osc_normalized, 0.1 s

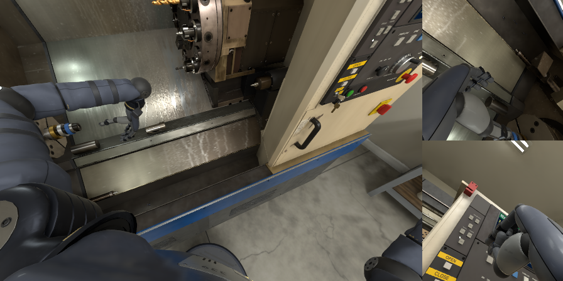R 601 -326 523, 71 71 0, -1 0 100, 0, tips 21 44 80, 18 48 125, 6 43 74, -10 40 67, -22 39 60. L 367 549 252, -60 75 -29, -19 23 96, 85, tips 15 3 124, 21 -97 125, 4 -97 126, -12 -97 122, -28 -96 106. Base. Head 22 50. Camera 122 29 700, 60 24 -77, 37 -93 0

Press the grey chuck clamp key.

done
